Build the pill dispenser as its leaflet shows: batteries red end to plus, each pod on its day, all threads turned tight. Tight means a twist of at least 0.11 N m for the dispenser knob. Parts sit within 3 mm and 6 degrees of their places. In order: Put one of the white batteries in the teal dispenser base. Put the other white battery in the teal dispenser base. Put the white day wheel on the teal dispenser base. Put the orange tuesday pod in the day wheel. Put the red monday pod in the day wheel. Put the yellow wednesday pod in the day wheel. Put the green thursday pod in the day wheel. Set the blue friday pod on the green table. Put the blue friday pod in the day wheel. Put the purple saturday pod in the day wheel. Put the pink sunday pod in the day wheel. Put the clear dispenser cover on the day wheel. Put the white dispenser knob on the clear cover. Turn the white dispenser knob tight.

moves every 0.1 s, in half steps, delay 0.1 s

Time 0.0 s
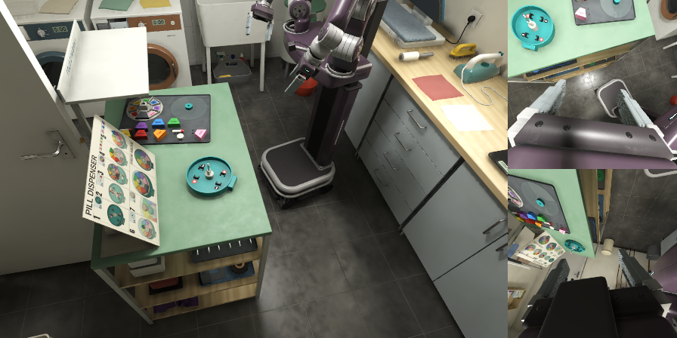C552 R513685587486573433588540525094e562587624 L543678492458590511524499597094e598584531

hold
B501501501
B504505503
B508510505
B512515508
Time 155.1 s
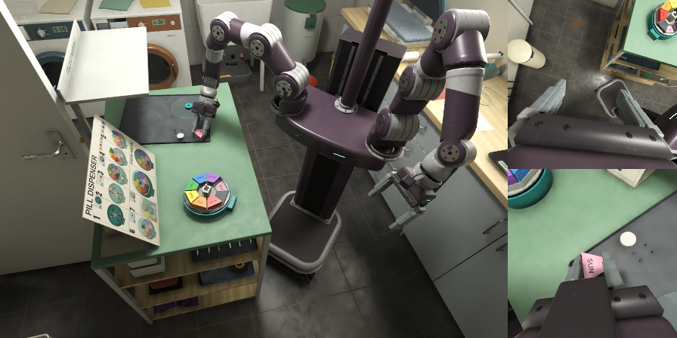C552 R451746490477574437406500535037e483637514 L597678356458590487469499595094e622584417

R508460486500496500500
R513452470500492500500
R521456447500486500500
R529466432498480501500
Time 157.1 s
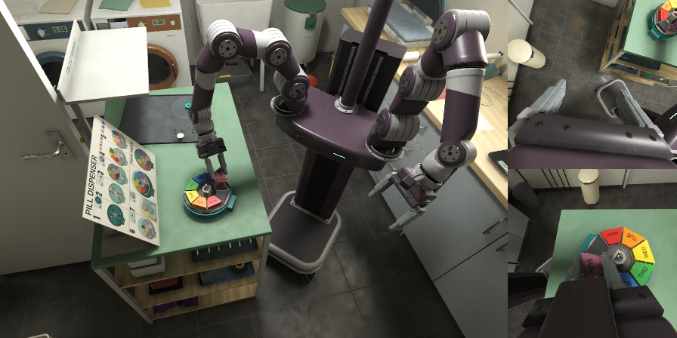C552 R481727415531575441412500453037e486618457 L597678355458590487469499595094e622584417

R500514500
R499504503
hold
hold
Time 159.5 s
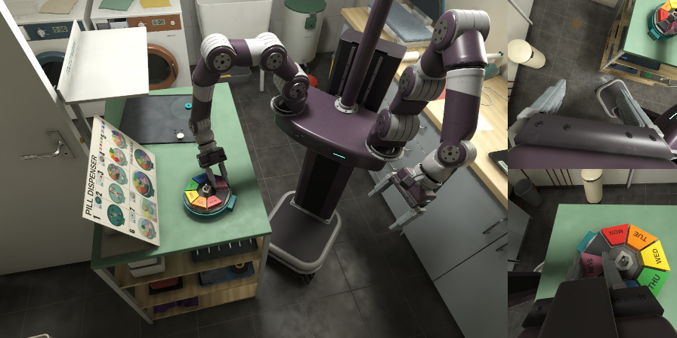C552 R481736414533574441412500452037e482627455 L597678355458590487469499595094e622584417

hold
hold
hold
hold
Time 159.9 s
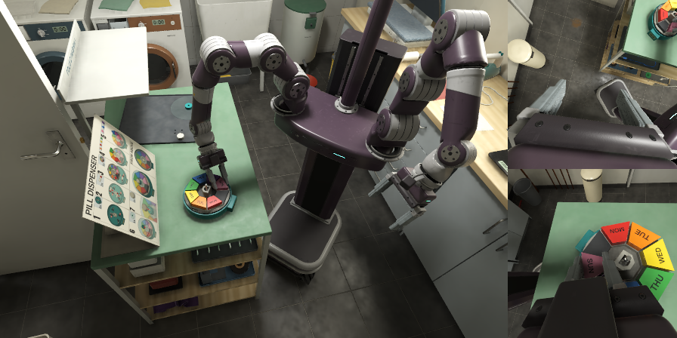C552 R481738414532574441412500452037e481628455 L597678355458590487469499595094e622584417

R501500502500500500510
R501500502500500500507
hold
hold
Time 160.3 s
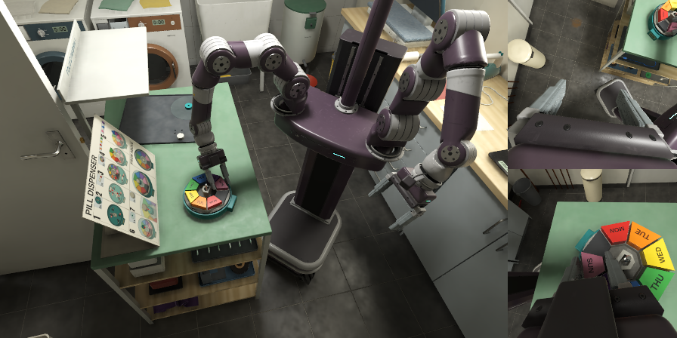C552 R481738414532574441412500452044e481628455 L597678355458590487469499595094e622584417

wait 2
R502484499
R501468502
R500450504
R498442513500504500500
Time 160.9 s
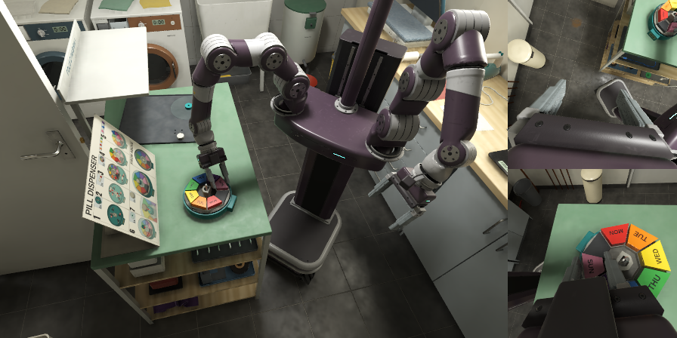C552 R481735414532574441412500452044e482626455 L597678355458590487469499595094e622584417

R487454539500514500500
R477474565500522500500
R470490583499530498500
R466498592499534498500
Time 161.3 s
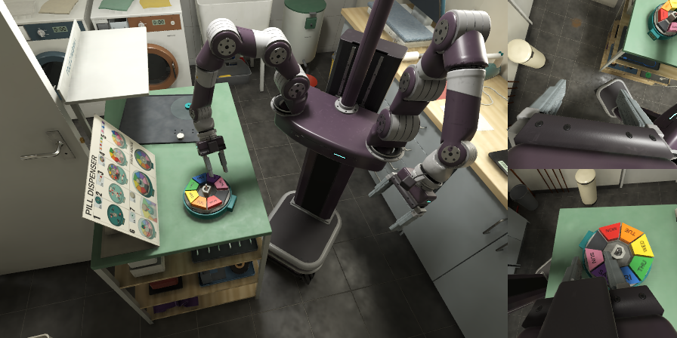C552 R478726423525574438407500462044e485617467 L597678355458590487469499595094e622584417

R464502596500536500500
R465506597502538499500
R465508597502538499500
R465508597502538499500
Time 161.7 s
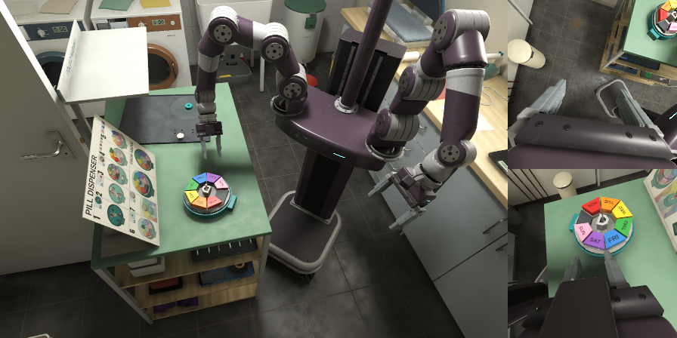C552 R471726441510574433401500485044e485617479 L597678355458590487469499595094e622584417

R462510596503540501500
R463510598503540501500
R462510601501540502500
R460508602500540500506
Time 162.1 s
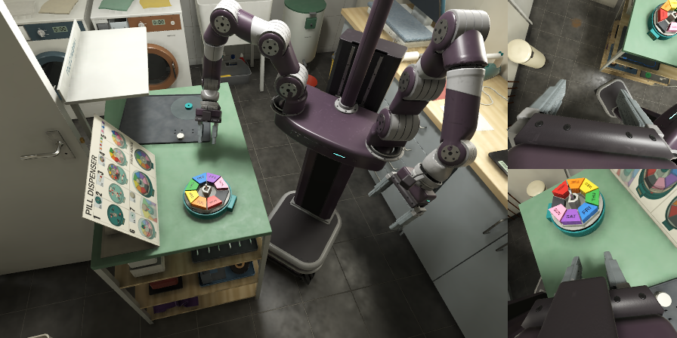C552 R464728461492574433401501513044e486618494 L597678356458590487469499595094e622584417

R460508605500538500500
R459510607502538499500
R460510609503536501500
R460510609503534501500
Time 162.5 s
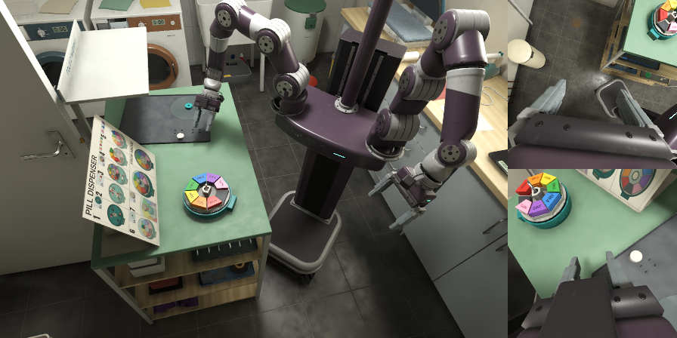C552 R455730483474574438408501540050e489621508 L597678356458590487469499595094e622584417

R459510607503534501500
R459510607500532500500
R459508607500528500500
R460508605503526501500
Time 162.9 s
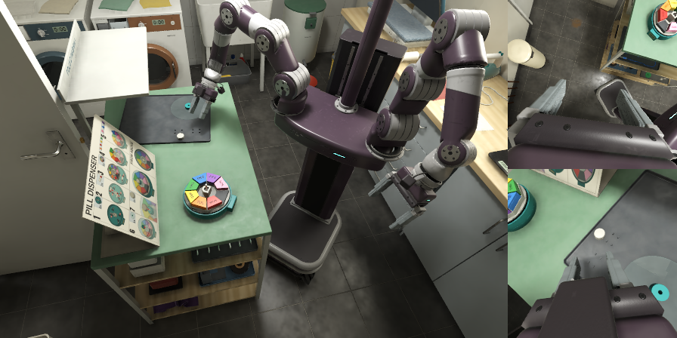C552 R447732506460574446420501560050e492626519 L597678356458590487469499595094e622584417

R462510601503524501500
R465512597503522501500
R468514591500520500500
R469516581500518500500
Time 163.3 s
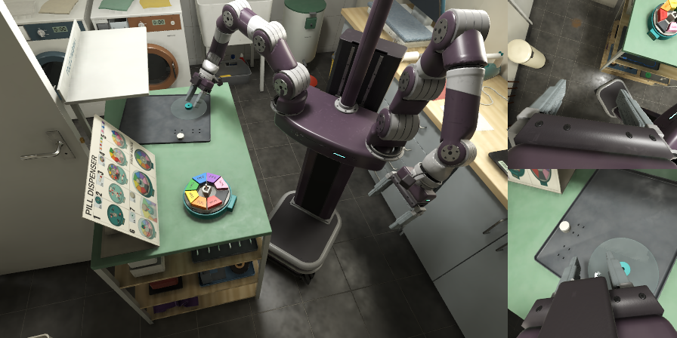C552 R439734527452574453431501572050e493632528 L597678356458590487469499595094e622584417

R477518558503514501500
R485516536
R495510516501504502500
hold
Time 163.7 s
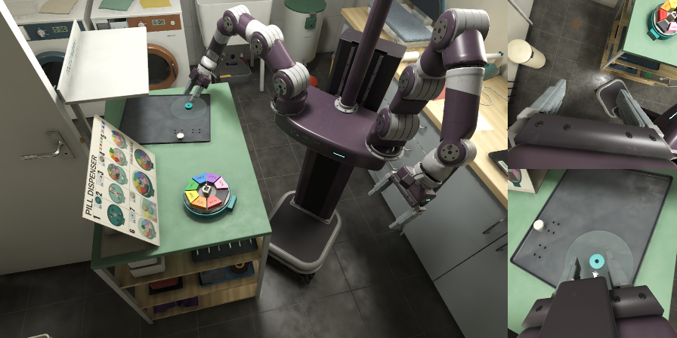C552 R435738540448574458438501578050e493640532 L597678356458590487469499595094e622584417

hold
hold
hold
R499498498
R500498496
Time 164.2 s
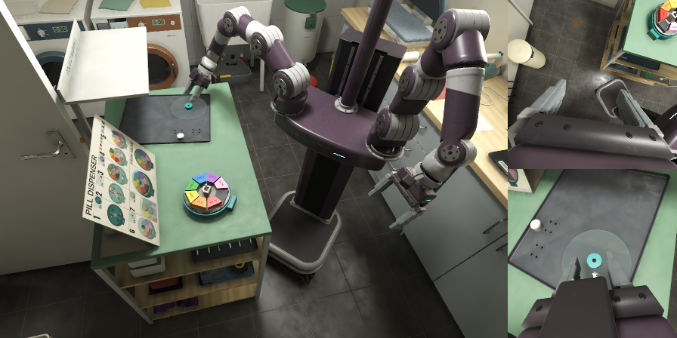C552 R434738540447574458438501579050e493641533 L597678356458590487469499595094e622584417

hold
hold
hold
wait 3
R495502496
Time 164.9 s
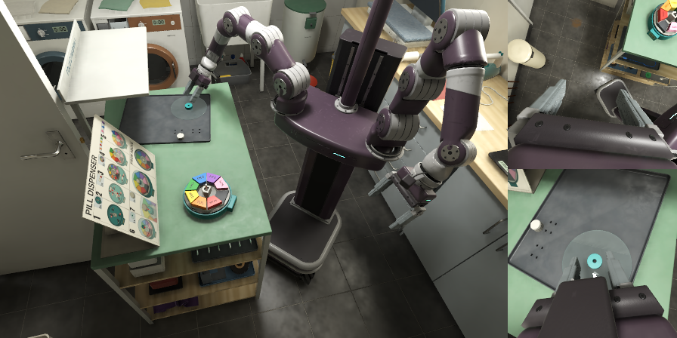C552 R434739540447574458438501579050e493640533 L597678356458590487469499595094e622584417

R491506491
R487516489
R487528489
R491536491
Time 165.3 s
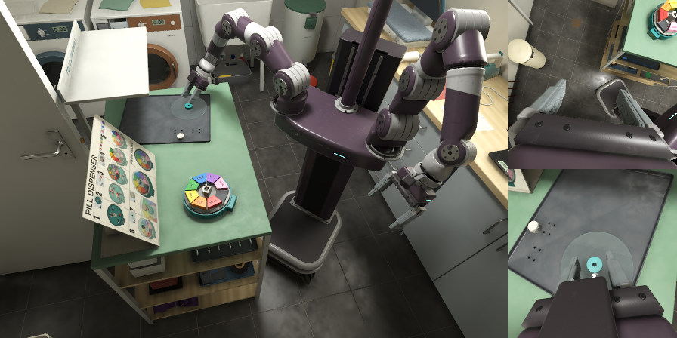C552 R432741539447574458438501579050e491642532 L597678356458590487469499595094e622584417

R497536495
R502528499501502502500
R504518498
R502508499
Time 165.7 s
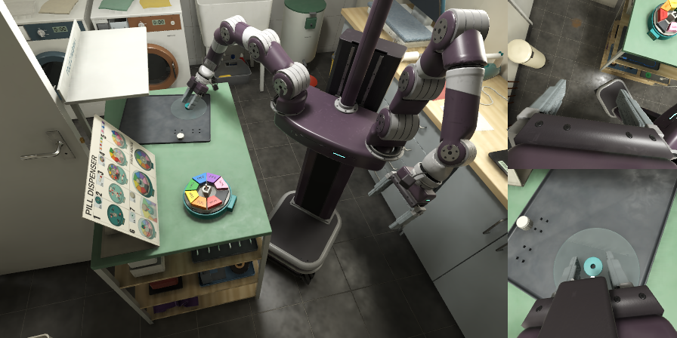C552 R431749538447574458439500579050e490649533 L597678356458590487469499595094e622584417

hold
hold
R502498499502500499460
R502498499502500499460
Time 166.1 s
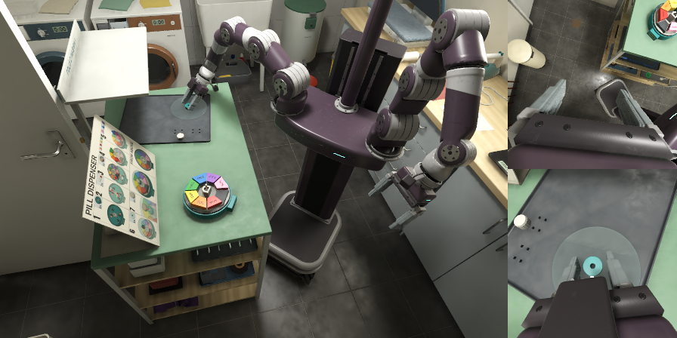C552 R431749538447574459439500579035e490650533 L597678356458590487469499595094e622584417

R502498499500500500465
hold
hold
hold
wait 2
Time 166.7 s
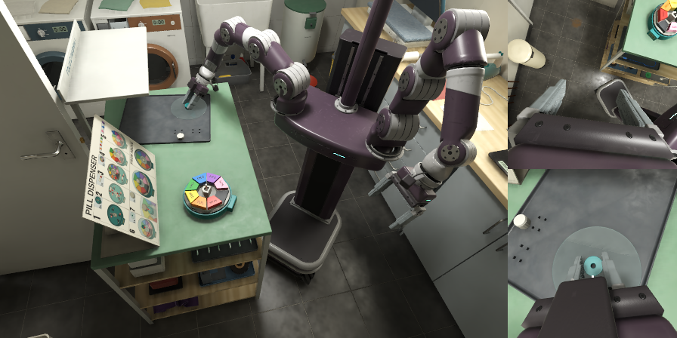C552 R431749538447574459439500579035e490650533 L597678356458590487469499595094e622584417

R501484497
R502470495
R507456480
R513452461500502500500
R517454440500506500500
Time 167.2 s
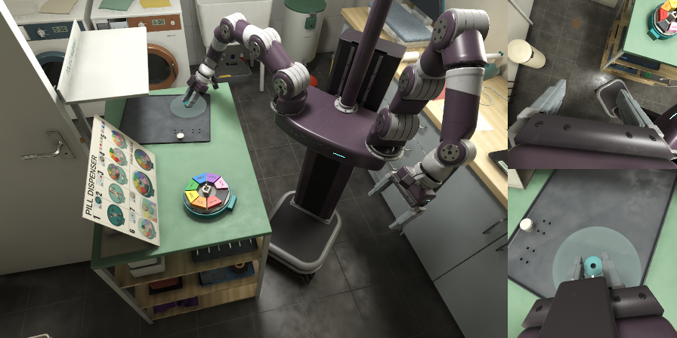C552 R431744537447574459439500579035e490644531 L597678356458590487469499595094e622584417

R523464421500506500500
R525472409498506501500
R527476405498506501500
R529478399
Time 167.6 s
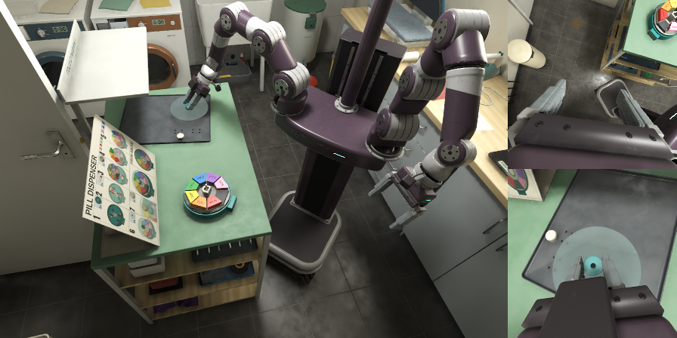C552 R436736520444574463444499583035e491629520 L597678356458590487469499595094e622584417

R531478396499502498500e508464436 Le502500499
R532478393499502498500
R531478391
R531480391498500501500
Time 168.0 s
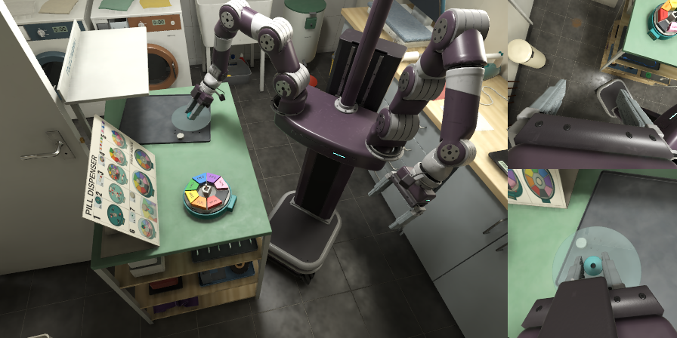C552 R441733501444574464446500584035e492623510 L597678356458590487469499595094e622584417

R531480391498498501500
R531480391
R532480393498496501500
R532480393498494501500
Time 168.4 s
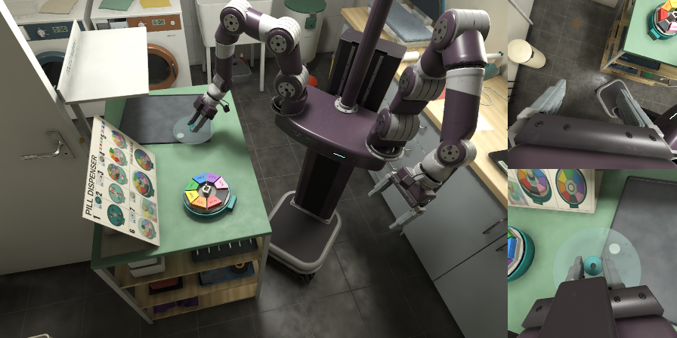C552 R447729478444574464446500584035e494618494 L597678356458590487469499595094e622584417

R531478391498494501500
R530478392498494501500
R530478392498492501500
R532480393498492501500
